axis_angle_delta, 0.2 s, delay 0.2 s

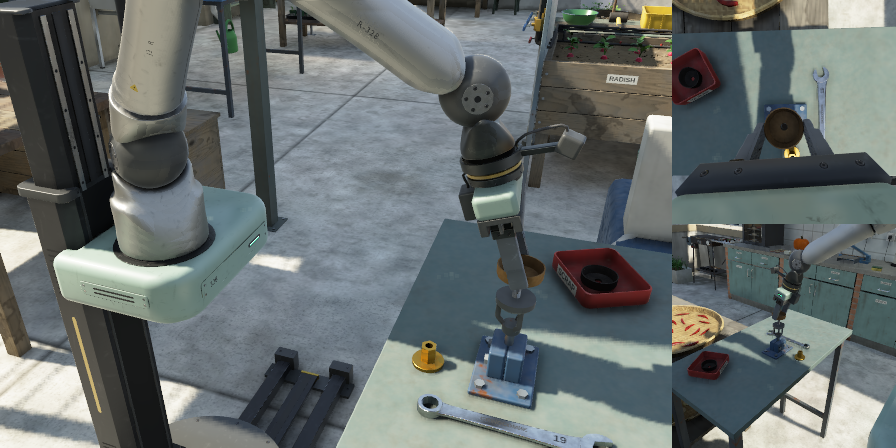R 602 -44 171, 32 2 -95, 7 -100 0, 54. Camera 625 -705 576, -32 82 -48, 93 36 -2

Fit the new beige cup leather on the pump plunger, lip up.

position: 0.0 0.0 -0.7; gripper: 5.1
